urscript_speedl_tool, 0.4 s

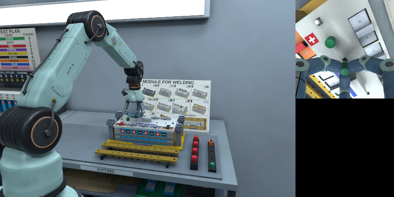R -72 402 1027, 0 100 -2, 96 1 26, 10, tips 0 -13 132, 11 7 132, -11 7 132. Base. Camera 526, -1 28 96, 100 3 0

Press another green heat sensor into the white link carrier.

speedl(in_tool([-0.001, 0.000, 0.004, 0.00, 0.00, 0.00]), a=5)
rq_move(255)
set_thumb([0.000, 0.000, 0.000])
set_index([0.000, 0.000, 0.000])
set_middle([0.000, 0.000, 0.000])
set_base([0.000, 0.000, 0.000])
